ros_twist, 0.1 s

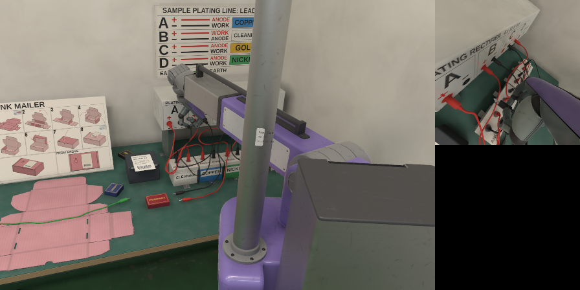R 657 348 213, -3 32 -95, 39 -87 -31, 0, tips 19 38 104, 19 58 104, 7 33 70, -8 29 64, -17 31 56. Base. Camera -609 248 819, 88 -1 -47, 2 -100 5

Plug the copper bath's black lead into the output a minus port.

twist: {linear: {x: 0.030, y: 0.016, z: -0.049}, angular: {x: -0.06, y: -0.16, z: -0.33}}
gripper: {position: 0.000}
thumb: {thumb_x: 0.000, thumb_y: 0.000, thumb_z: 0.000}
index: {index_x: 0.000, index_y: 0.000, index_z: 0.000}
middle: {middle_x: 0.000, middle_y: 0.000, middle_z: 0.000}
ring: {ring_x: 0.000, ring_y: 0.000, ring_z: 0.000}
little: {little_x: 0.000, little_y: 0.000, little_z: 0.000}
cmd_vel: {linear: {x: 0.000, y: 0.000}, angular: {z: 0.00}}
